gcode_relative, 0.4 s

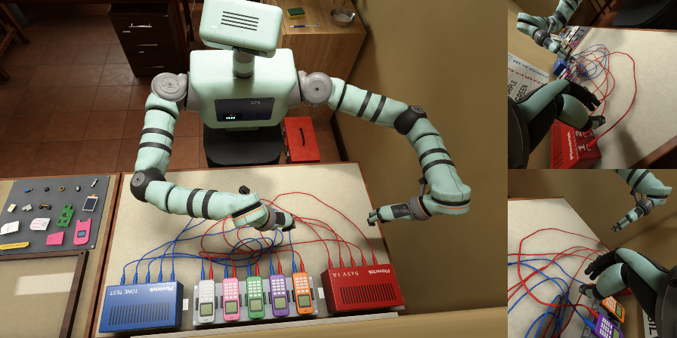R 494 75 135, 1 0 -100, 0 100 0, 18, tips 13 24 105, 20 55 105, 6 54 105. L 497 373 137, 1 0 -100, 1 100 0, 18, tips 13 -24 104, 20 -55 106, 5 -55 105. Base. Camera 740 -46 892, -51 8 -86, 9 100 4

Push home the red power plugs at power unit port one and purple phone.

T1 G91 G1 X-5.3 Y0.0 Z4.4 A0.2 B0.3 C0.0 S18.0
T2 G91 G1 X-5.8 Y-0.2 Z3.9 A0.0 B0.0 C0.0 S18.5
